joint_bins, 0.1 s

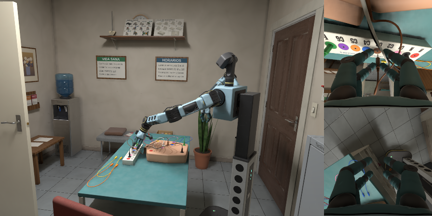R joints -38 132 9 124 -82 48 50, 372 -321 191, -2 -10 -99, -100 0 2, 24, tips 18 -20 131, 19 20 131, -19 20 131, -19 -20 131. L joints 58 49 -78 67 -130 59 161, 596 419 87, 32 28 -90, -65 76 0, 18, tips 19 17 132, 19 -17 132, -19 -11 131, -19 11 131. Torso joints 829. Base. Camera -498 1509 693, 60 -78 -19, -79 -62 2

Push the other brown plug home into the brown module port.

128 128 128 128 128 128 128 53 128 128 128 128 128 128 128 128 128 128 128 128 128 127 127 127 127 128 129 39 128 128 128 128 128 128 128 128 128 128 128 128 128 128 128 128
